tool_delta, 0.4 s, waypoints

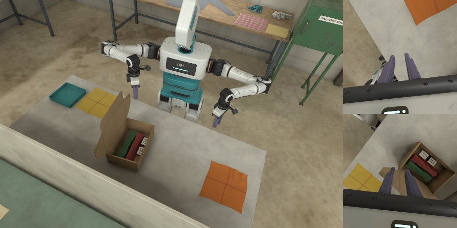R -153 1009 1020, 0 100 0, 20 0 -98, 30. L 365 1101 887, 0 100 0, -67 0 -74, 30. Base. Camera 1327, 5 75 65, 100 -7 0

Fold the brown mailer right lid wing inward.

R479484501500500447500 L500500500 B500500500
